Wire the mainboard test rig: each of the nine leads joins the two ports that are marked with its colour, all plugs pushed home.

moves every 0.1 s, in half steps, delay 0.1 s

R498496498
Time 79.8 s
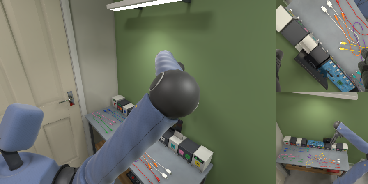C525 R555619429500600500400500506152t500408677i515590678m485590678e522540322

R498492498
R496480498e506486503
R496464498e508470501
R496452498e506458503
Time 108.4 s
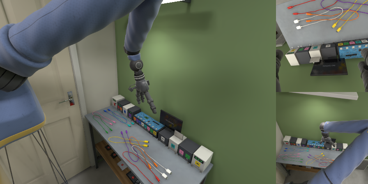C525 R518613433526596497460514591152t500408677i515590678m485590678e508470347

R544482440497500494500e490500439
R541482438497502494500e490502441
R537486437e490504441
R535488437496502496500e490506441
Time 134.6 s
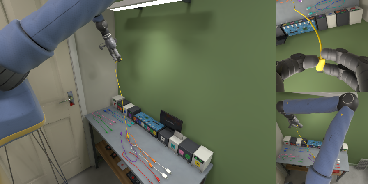C525 R464559510533591527457489590006t500482660i515507663m485514661e492454399

hold
hold
hold
hold
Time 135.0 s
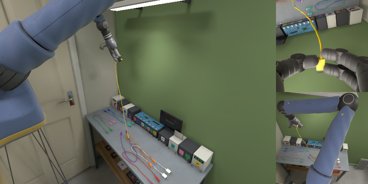C525 R464559510532591527457488589006t500482660i515507663m485514661e492454399

R492498501
hold
hold
hold
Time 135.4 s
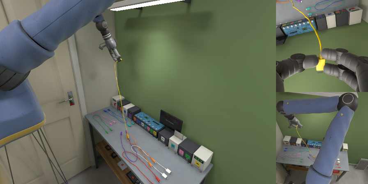C525 R463559511532591527457488589006t500482660i515507663m485514661e492454400

hold
R496500498
R505516490500498502500e506500484
R514538479e509498473
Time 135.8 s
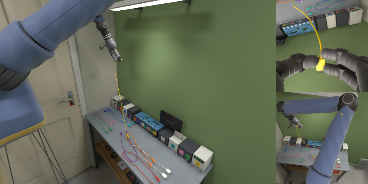C525 R464560510532591527457488589006t500482660i515507663m485514661e492454400

R526560466500496504500e530524463
R534576459499494506500e551552457
R539584458499494508500e559566454
R539586458499494508500e563580454
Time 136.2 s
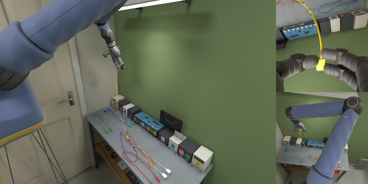C525 R470574503528592528454487588006t500482660i515507663m485514661e497458393

R537586458497492508500e563590450
R537588456497492508500e556588445
R539590456499494506500e548580443
R539590454499494506500e542576442
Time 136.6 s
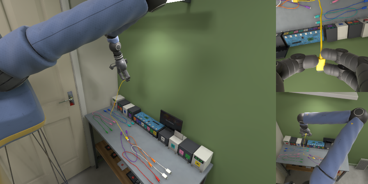C525 R480594494521594528450486586006t500482660i515507663m485514661e509475383

R539590454497494508500e540578440
R539590454497494508500e534574441
R541592454497494508500e530572441
R541590456499492508500e524572442
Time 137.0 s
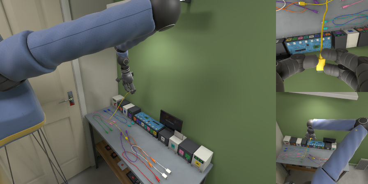C525 R489615483514595527447485584006t500482660i515507663m485514661e517490371

R539590456499492506500e522572440
R539590454497494506500e517566448
R541590454497494508500e515566449
R541590456499494508500e511562453
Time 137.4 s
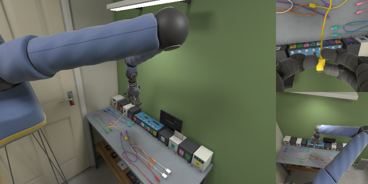C525 R498636474508596525444483581006t500482660i515507663m485514661e522504360

R541590456499494506500e508556459
R541590456497494506500e508558465
R539588454497494506500e505554468
R539590454497494506500e504548476
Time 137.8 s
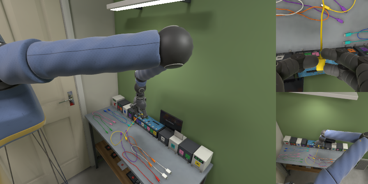C525 R508656464501597523441482579006t500482660i515507663m485514661e524516352

R539588458497494506500e504550482
R538584466497496506500e503550488
R533580475500496504500e503558492
R529570487500496502500e503570492
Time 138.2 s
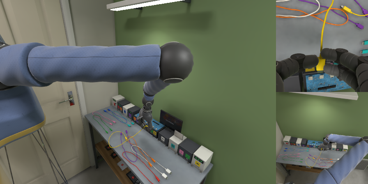C525 R517676455495598521439480577006t500482660i515507663m485514661e524526349

R524564497
R518560504500500500500e498576500
R516548516e499558512
R515552512
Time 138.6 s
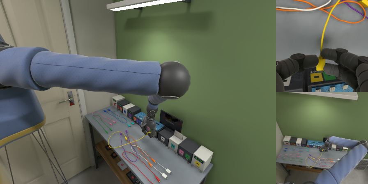C525 R522691455493598521438480576006t500482660i515507663m485514661e525540348

R514536516
R514516518
R509504511
hold
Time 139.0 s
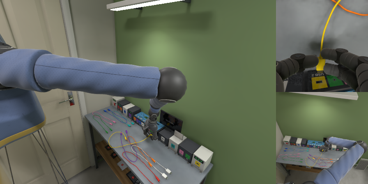C525 R526698458494598521438480576006t500482660i515507663m485514661e525546354

hold
hold
hold
R498498500
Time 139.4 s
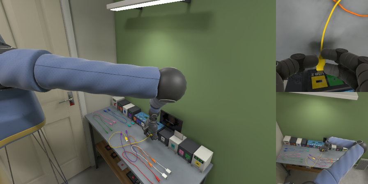C525 R526698458494598521438480576006t500482660i515507663m485514661e525546354

hold
R502498500
hold
hold
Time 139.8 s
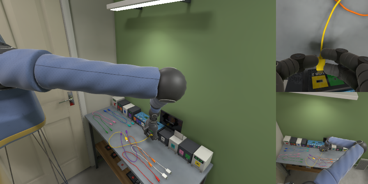C525 R527698458494598521438480576006t500482660i515507663m485514661e525546354

hold
R504494502498498500500
R509492507496496500500
R511490511496494500500
